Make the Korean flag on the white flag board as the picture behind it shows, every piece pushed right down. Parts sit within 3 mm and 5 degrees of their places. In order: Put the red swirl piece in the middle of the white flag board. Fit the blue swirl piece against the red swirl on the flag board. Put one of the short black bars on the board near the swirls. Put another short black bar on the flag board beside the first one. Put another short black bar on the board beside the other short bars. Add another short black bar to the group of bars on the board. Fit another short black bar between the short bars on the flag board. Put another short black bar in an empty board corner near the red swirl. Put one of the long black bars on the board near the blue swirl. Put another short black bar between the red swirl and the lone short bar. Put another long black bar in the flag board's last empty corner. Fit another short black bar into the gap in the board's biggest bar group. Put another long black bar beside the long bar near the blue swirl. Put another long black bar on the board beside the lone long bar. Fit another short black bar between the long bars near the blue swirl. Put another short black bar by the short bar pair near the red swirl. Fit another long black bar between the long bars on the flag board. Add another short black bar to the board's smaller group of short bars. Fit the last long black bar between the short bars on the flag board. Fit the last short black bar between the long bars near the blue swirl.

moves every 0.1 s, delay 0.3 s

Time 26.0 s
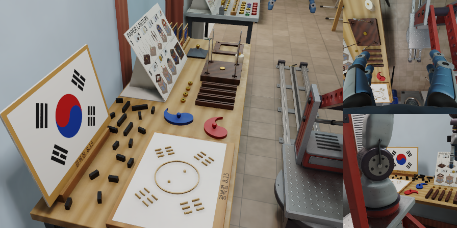C535 R609585546500600500597500475126t518426647i518574647m482574647r482426647e655464487

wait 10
R500501500t500504500i500496500m500496500r500504500
Rt500507500i500493500m500493500r500507500
R500501500t500510500i500490500m500490500r500510500
Rt500510500i500490500m500490500r500510500
Rt500509500i500490500m500490500r500510500
Rt500507500i500489500m500489500r500511500
Rt500505500i500489500m500489500r500511500
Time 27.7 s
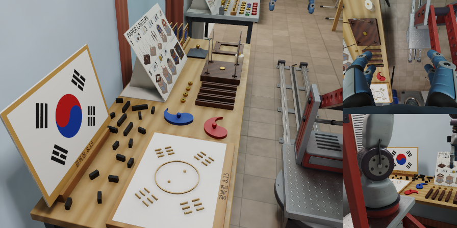C535 R609585546500600500597500475118t518433647i518567647m482567647r482433647e655464487

Rt500505500i500489500m500489500r500511500
Rt500506499i500489498m500489498r500511498
Rt500507500i500489494m500489494r500511494 B501500499
Rt500508500i500489490m500489490r500511490 B504500493
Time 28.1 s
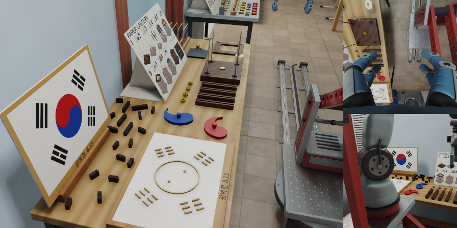C535 R609585546500600500597500475095t518443647i518554647m482554647r482446647e655464487

Rt500509498i500490487m500490487r500510487 B510500482
Rt500509494i500490489m500490489r500510489 B516500470
Rt500509491i500490493m500490493r500510493 B523500459
Rt500509488i500490497m500490497r500510497 B529501450
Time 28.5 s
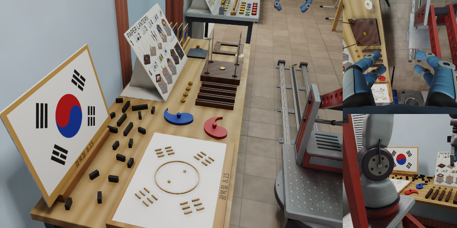C535 R609585546500600500597500475072t518451647i518539642m482539642r482461642e655464487

Rt500509489i500490499m500490499r500510499 B534503441
Rt500509493i500495500m500495500r500505500 B538505434
Rt500508497i500495500m500495500r500505500 B541507428
Rt500507499i500496500m500496500r500504500 B544509423
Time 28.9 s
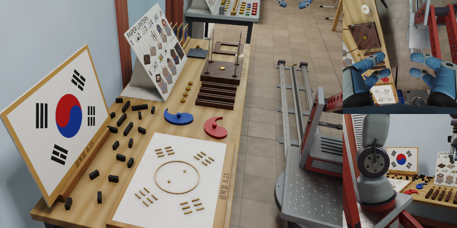C535 R611585546500600500593500464048t518464638i518527631m482527631r482473631e649464482

Rt500506500 B545512420
Rt500506500 B545516420
Rt500505500 B543518421
Rt500502500 B541519424
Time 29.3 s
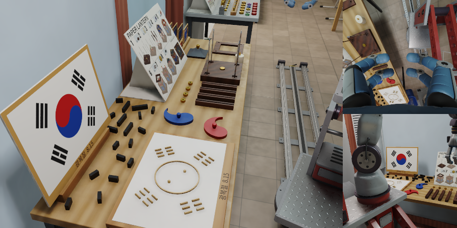C535 R617585544500600500584500445030t518474631i518520631m482520631r482480631e641464473

Rt500503498i500494497m500494497r500506497 B537520428
Rt500501500i500499500m500499500r500501500 B532521434
Rt500501500i500501500m500501500r500499500 B527520441
Rt500501501 B523517449
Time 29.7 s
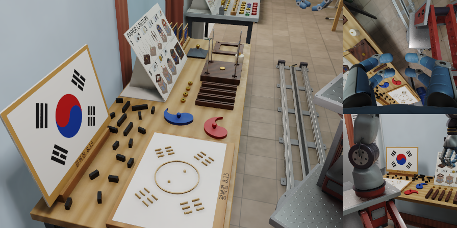C535 R626585538500600500568500427022t518480631i518518631m482518631r482482631e633464464

Ri500502501m500502501r500498501 B518515459
B512512470
B507507481
hold
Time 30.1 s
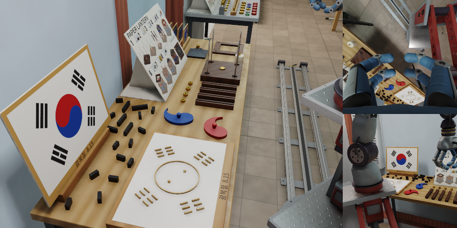C535 R636585532500600500554500416020t518481630i518517630m482517630r482483630e629464457

hold
hold
hold
hold
